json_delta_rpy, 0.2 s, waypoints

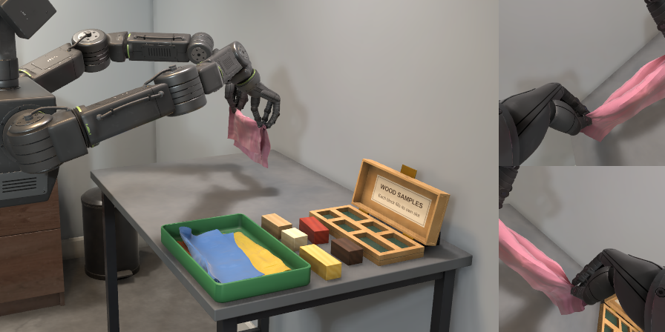R 694 -1 988, 4 0 -100, 100 -5 4, 0, tips 13 26 104, 19 38 104, 3 39 106, -11 38 102, -24 40 91. L 704 178 988, 3 0 -100, -100 6 -3, 0, tips 15 -32 104, 18 -43 106, 4 -44 103, -11 -38 102, -23 -40 92. Base. Camera -207 -1561 1412, 46 84 -29, 88 -48 2

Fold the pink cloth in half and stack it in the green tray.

{"right": {"position": {"x": 0.2, "y": -0.5, "z": 0.0}, "thumb": {"thumb_x": 1.6, "thumb_y": 20.0, "thumb_z": -7.3}, "index": {"index_x": -3.3, "index_y": -10.7, "index_z": -5.0}, "middle": {"middle_x": 1.4, "middle_y": -6.7, "middle_z": -3.8}, "ring": {"ring_x": 0.0, "ring_y": -0.1, "ring_z": 0.0}, "little": {"little_x": 0.0, "little_y": 0.4, "little_z": -0.1}}, "left": {"position": {"x": 0.2, "y": -0.5, "z": 0.0}, "rotation": {"roll": 0.1, "pitch": 0.0, "yaw": 0.0}, "thumb": {"thumb_x": 2.9, "thumb_y": -32.8, "thumb_z": -18.9}, "index": {"index_x": -3.7, "index_y": 23.4, "index_z": -12.5}, "middle": {"middle_x": -0.9, "middle_y": 3.3, "middle_z": -1.7}, "ring": {"ring_x": 0.3, "ring_y": -0.2, "ring_z": -0.1}, "little": {"little_x": -0.7, "little_y": -0.6, "little_z": 0.0}}, "base": {"forward": -26.8, "left": -53.4, "turn_left": 0.0}}
